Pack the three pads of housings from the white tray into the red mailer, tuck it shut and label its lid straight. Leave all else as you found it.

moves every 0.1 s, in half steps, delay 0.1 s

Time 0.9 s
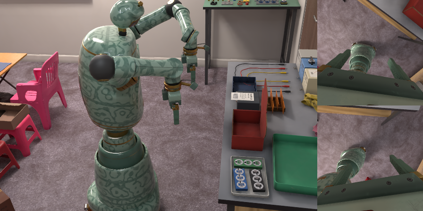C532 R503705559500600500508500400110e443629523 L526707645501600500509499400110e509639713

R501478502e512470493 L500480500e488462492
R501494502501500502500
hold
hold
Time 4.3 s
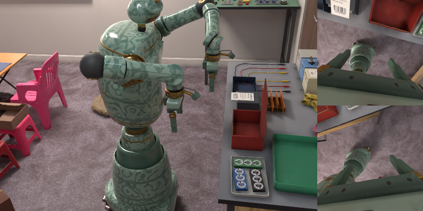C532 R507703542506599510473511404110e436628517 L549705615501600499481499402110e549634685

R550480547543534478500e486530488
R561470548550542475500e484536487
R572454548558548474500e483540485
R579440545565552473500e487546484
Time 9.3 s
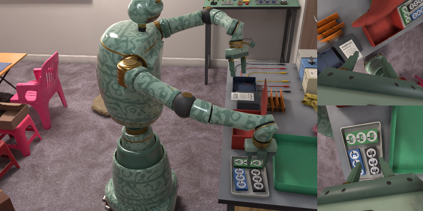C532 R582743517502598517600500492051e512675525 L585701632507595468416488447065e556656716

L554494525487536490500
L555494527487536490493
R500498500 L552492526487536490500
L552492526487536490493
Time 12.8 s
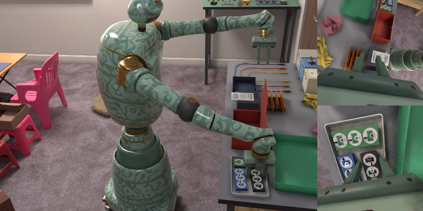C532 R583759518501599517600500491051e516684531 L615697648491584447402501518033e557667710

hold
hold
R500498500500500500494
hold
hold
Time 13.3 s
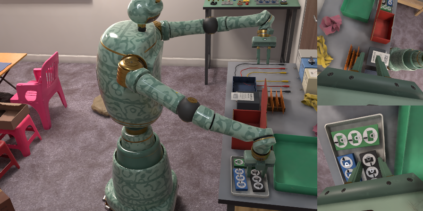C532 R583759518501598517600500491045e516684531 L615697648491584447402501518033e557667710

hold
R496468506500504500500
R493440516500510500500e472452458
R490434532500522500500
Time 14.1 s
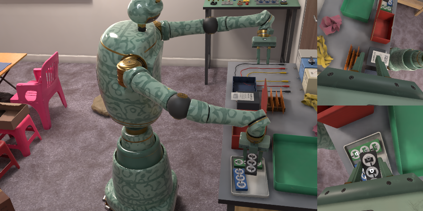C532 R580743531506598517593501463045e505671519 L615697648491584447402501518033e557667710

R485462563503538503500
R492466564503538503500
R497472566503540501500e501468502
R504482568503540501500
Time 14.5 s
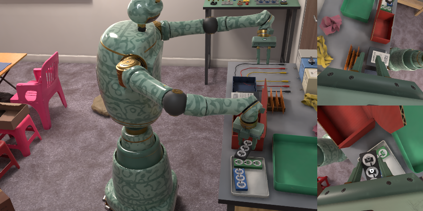C532 R578736544509598517579503439045e503665518 L615697648491584447402501518033e557667710

R513490568501538502500
R518496570501538502500
R523498571502538499500
R520500570502538499500
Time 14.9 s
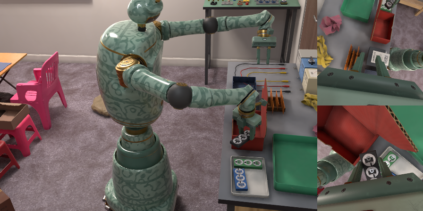C532 R581734559512598516559506419045e509662522 L615697648491584447402501518033e557667710

R520498570502538499500
R520498570502538499500
R523498571502538499500e540482544
R520498570503538501500e540480549
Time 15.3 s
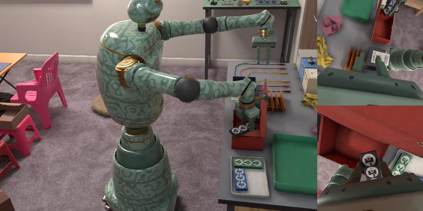C532 R585735574516598514535508407045e517659530 L615697648491584447402501518033e557667710

R520498570503538501500
R522498569502540499500
R520500570500540500500
R522498569502538499500
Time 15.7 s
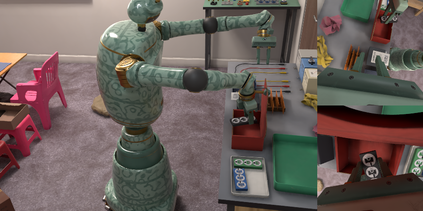C532 R589735589517598511507510401045e524656542 L615697648491584447402501518033e557667710

R522498569502536499500
R518496560502534499500
R514496549502528499500
R508498529
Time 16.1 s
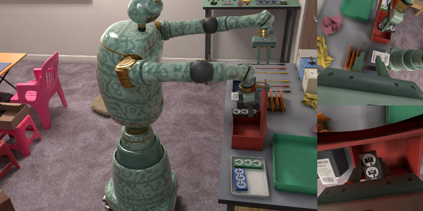C532 R593735602519598508483511402045e530655554 L615697648491584447402501518033e557667710

R502498510500504500500
hold
hold
R516516502500502500500
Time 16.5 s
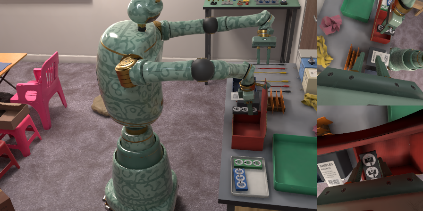C532 R593734604519598508481511402045e530655555 L615697648491584447402501518033e557667710

R529536503499502498500
R525560503e514540529
R509574501
R500574500
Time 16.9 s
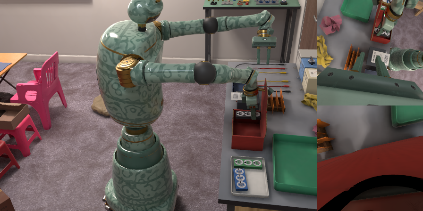C532 R598746604519598507480511403045e533663560 L615697648491584447402501518033e557667710

R497568499
R498552501
R498538501
R500518500
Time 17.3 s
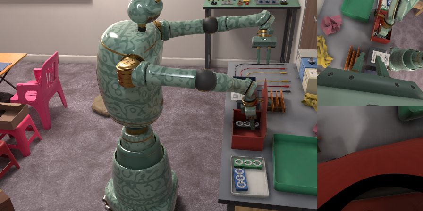C532 R598758604519598507480511403045e534671562 L615697648491584447402501518033e557667710

R500506500500500500510
R498502501500500500504
hold
R499498498
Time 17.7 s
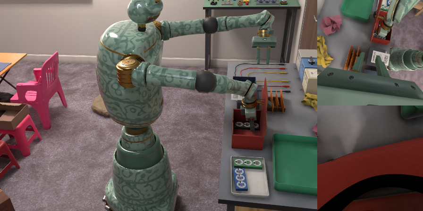C532 R598759604519598507480511403049e534672563 L615697648491584447402501518033e557667710

hold
hold
hold
R498466501
R498432501
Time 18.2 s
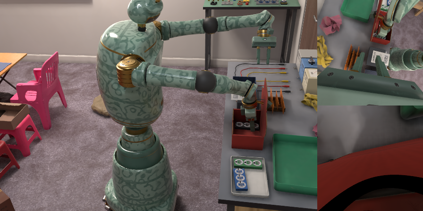C532 R598758604519598507480511403049e534670562 L615697648491584447402501518033e557667710

R498408496
R493404488e491434478
R483420459498500501500
R471446430496500502500
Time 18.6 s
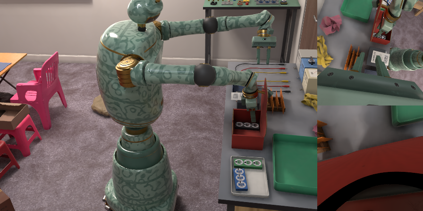C532 R597740602520598507480511403049e531657556 L615697648491584447402501518033e557666710

R463474409497500503500
R460492404497498503500
R459500400496498502500
R459500400494498502503e453488433
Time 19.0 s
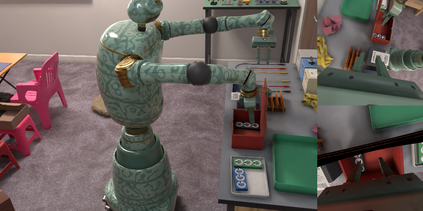C532 R590735583519598505481508402049e523653540 L615697648491584447402501518033e557667710

R458500403e452494437
R460502402497500503500e447512433
R463510401494500502500e449524439
R468520403494498502500
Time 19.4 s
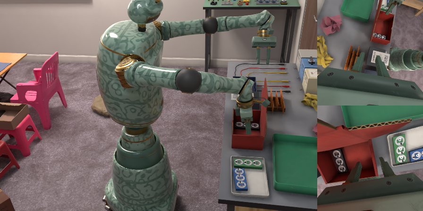C532 R583735562518598502482505402052e512655526 L615697648491584447402501518033e557667710

R477536408494498502500
R486548413494498502500
R493550425
R494542440
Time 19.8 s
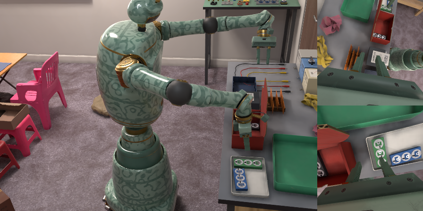C532 R579743542517599498483501401052e506662520 L615697648491584447402501518033e557667710

R496524465497500499500
hold
hold
hold
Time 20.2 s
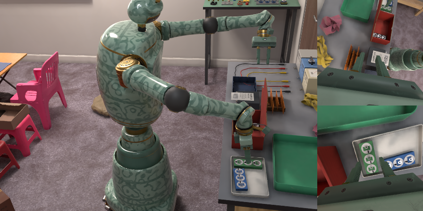C532 R579748536517598497483500401052e505664519 L615697648491584447402501518033e557667710

hold
hold
R501524502
R501546502500498500500
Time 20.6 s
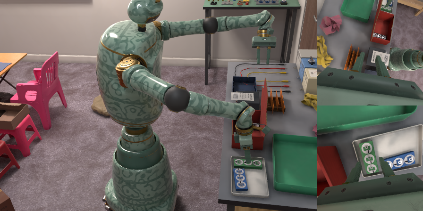C532 R579749536518598497483500401052e505665519 L615697648491584447402501518033e557667710

R500552500
R500538500
R498522501500500500500
hold
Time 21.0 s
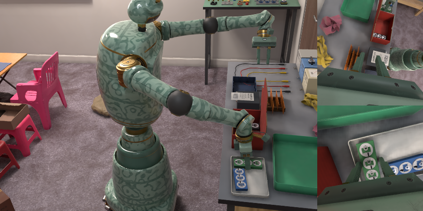C532 R579758536517598497484500401052e507669521 L615697648491584447402501518033e557667710

hold
R500498500500500500489
hold
hold
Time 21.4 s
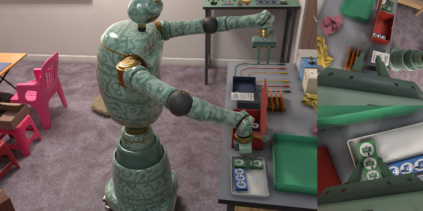C532 R579758536517598497484500401045e507670521 L615697648491584447402501518033e557667710

hold
R498498501500500500494
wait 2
R499470503e497476497
R497440508
R491420525496502502500
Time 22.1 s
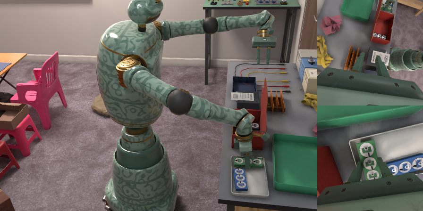C532 R579752537517598497484500401045e506665520 L615697648491584447402501518033e558667710

R487418542494502500500
R490426558494502500500
R495438571494504502500e516470517
R502460584493504503500
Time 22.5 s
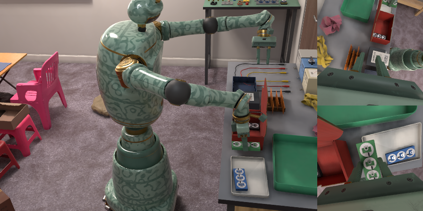C532 R577737548517598493482496402045e507656521 L615697648491584447402501518033e558667710

R511480590492502501500
R517492595494502500500
R518496592494502500500
R517498582496502500500
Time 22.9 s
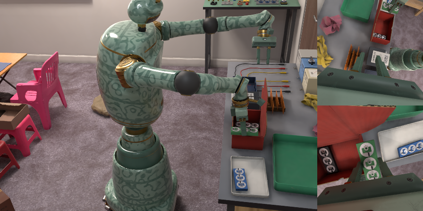C532 R579735568515598487480490402045e518653533 L615697648491584447402501518033e558667710

R511500564496502500500
R506500536
R501500513
hold
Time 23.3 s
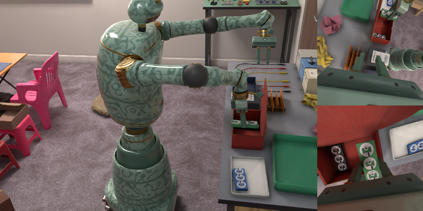C532 R581735577514598485479488403045e523653540 L615697648491584447402501518033e558667710

hold
R517512495500498500500
R531530491500496500500
R527556491
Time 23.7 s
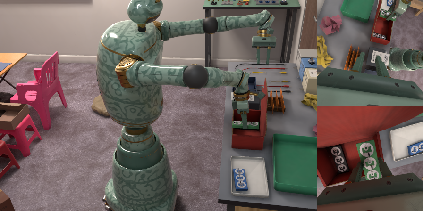C532 R584738576514598486481489403045e524656541 L615697648491584447402501518033e557667710

R511574495499498498500
R502578499
R500568500
R500552500
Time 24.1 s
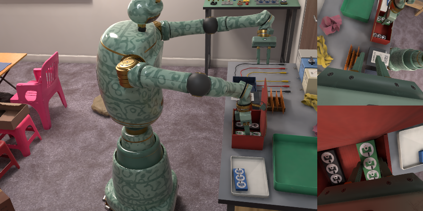C532 R586753575515598485481488402045e526666543 L615697648491584447402501518033e558667710

R498538501
R498520501e503508507
R498506501500500500510
R498502501500500500504
